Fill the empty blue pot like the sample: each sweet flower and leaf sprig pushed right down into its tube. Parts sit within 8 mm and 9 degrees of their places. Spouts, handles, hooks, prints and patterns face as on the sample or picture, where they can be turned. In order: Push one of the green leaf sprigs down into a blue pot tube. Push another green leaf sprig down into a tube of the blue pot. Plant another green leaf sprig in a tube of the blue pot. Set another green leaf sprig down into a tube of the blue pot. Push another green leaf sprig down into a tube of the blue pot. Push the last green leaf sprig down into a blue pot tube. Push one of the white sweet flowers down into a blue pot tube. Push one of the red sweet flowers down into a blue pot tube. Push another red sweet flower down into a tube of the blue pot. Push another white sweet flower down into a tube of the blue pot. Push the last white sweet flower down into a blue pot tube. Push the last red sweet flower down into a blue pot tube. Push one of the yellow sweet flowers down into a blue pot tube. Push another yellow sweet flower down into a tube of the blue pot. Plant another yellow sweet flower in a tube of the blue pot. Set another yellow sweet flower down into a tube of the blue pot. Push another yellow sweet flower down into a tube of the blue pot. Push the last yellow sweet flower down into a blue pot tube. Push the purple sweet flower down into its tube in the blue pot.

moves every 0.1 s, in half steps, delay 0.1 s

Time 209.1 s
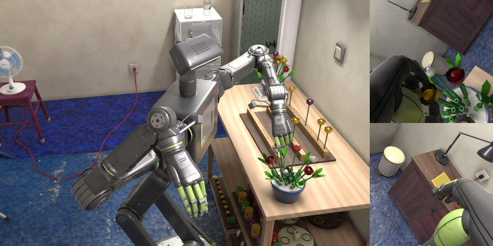C532 R501677443500600500557500418096t515488623i521606624m504606625r487607622l472604602e433680454 L591728565522597487516510598013t517474606i518435607m506456568r490459562l479460556e581672669

L506528499
L504518500
hold
hold
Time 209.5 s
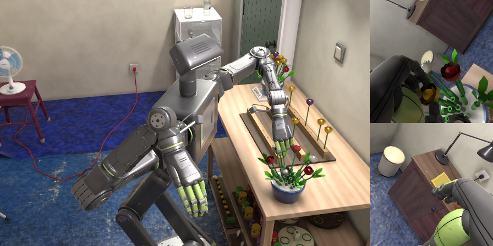C532 R501677443500600500557500418096t515488623i521606624m504606625r487607622l472604602e433680454 L592733565522597487516510598013t518474606i518436607m506456567r490459561l479460555e582674668

hold
Li500501500
L501500502t500501500i500501500
Lt500502500i500498500
